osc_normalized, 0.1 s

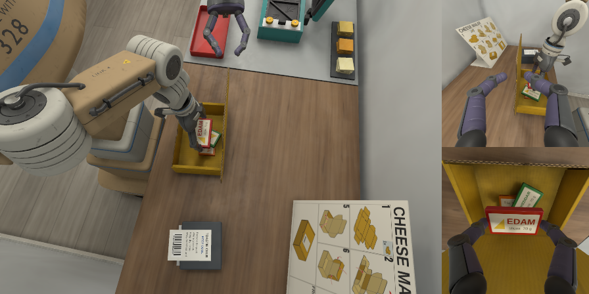R 461 -103 111, 18 1 -98, -5 100 0, 89, tips 0 -55 146, 0 50 147. L 522 49 283, 17 -93 -32, -98 -19 2, 30, tips 0 24 146, 0 -23 147. Base. Camera 567 -358 724, -6 33 -94, 99 13 -2

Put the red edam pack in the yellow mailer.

[0.003, 0.005, -0.011, 0.000, 0.000, 0.000, -0.18, 0.000, 0.000, 0.000, 0.000, 0.000, 0.000, 0.001, -0.010, -0.005, 0.000, 0.000, 0.000, 0.53, 0.000, 0.000, 0.000, 0.000, 0.000, 0.000, 0.000, 0.000, 0.000]
